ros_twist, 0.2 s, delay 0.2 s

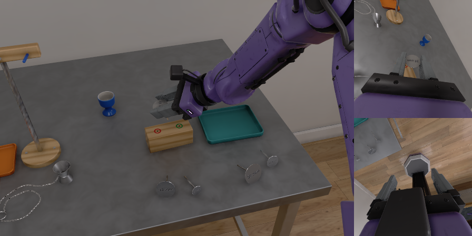R 424 12 312, 0 0 -100, 0 -100 0, 94. L 604 479 146, 38 75 -55, 92 -26 28, 37. Camera -28 441 639, 76 0 -65, -3 -100 -3

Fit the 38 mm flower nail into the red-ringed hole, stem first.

right_twist: {linear: {x: 0.000, y: 0.000, z: 0.000}, angular: {x: 0.00, y: 0.00, z: 0.00}}
right_gripper: {position: 0.094}
left_twist: {linear: {x: 0.009, y: 0.008, z: -0.043}, angular: {x: 0.28, y: 0.20, z: -0.09}}
left_gripper: {position: 0.000}
